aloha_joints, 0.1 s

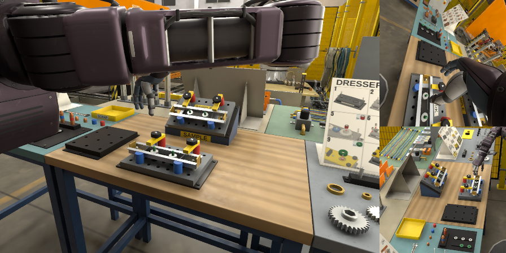R joints 100 61 -98 138 81 -52 23, 366 -82 193, -2 1 -100, 52 86 0, 60, tips 13 3 104, 20 76 105, 5 76 105, -9 34 56, -18 33 50. Torso joints 698. Base. Camera -150 -433 366, 87 36 -34, 39 -92 2
[1.739, 1.065, -1.710, 2.416, 1.409, -0.905, 0.405, 0.75, 0.013, 0.003, 0.104, 0.020, 0.076, 0.105, 0.005, 0.076, 0.105, -0.009, 0.034, 0.056, -0.018, 0.033, 0.050, 0.698, 0.000, 0.000, 0.000]

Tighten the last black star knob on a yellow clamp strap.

done
